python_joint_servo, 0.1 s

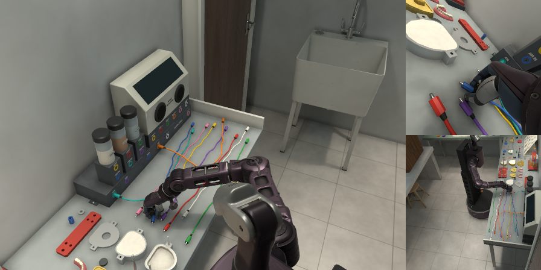R joints 72 52 -90 91 79 -39 6, 549 -175 13, -4 6 -100, 82 57 0, 9, tips 12 24 104, 13 55 105, 5 36 59, -8 35 51, -18 33 47. Torso joints 663. Base. Camera -97 304 1012, 51 -60 -62, -76 -65 0
arm.servo_j([1.261, 0.914, -1.577, 1.583, 1.381, -0.673, 0.103])
arm.gripper.move(0.009)
arm.move_thumb(0.012, 0.024, 0.104)
arm.move_index(0.013, 0.055, 0.105)
arm.move_middle(0.005, 0.036, 0.059)
arm.move_ring(-0.008, 0.035, 0.051)
arm.move_little(-0.018, 0.033, 0.047)
torso.move(0.663)
base.move(0.000, 0.000, 0.000)

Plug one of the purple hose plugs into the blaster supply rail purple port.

arm.servo_j([1.266, 0.917, -1.574, 1.588, 1.384, -0.680, 0.104])
arm.move_thumb(0.013, 0.024, 0.104)
arm.move_middle(0.005, 0.036, 0.060)
arm.move_ring(-0.008, 0.034, 0.053)
arm.move_little(-0.018, 0.033, 0.048)
